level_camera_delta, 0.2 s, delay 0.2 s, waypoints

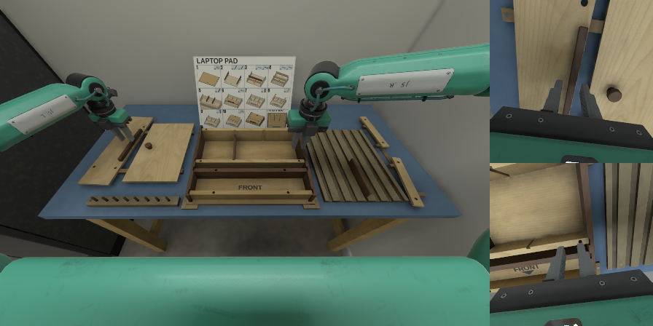R 180 392 386, 0 100 0, 100 0 0, 20. L -479 457 488, 0 100 0, 100 0 -6, 29. Base. Head 0 52. Camera 506, 0 79 62, 100 0 0

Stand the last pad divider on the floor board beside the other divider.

R551500486499500500500 L500500500 B500500500
